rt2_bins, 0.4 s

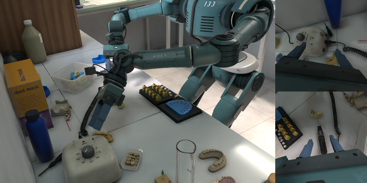R 517 -51 66, 33 55 -77, 86 -51 0, 57. L 735 259 83, 68 31 -66, -10 -86 -50, 98. Base. Camera 895 838 515, -41 -77 -49, -87 50 -6

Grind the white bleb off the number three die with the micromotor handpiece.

0 130 127 123 128 128 128 124 128 128 128 128 128 128 28 128 128 128
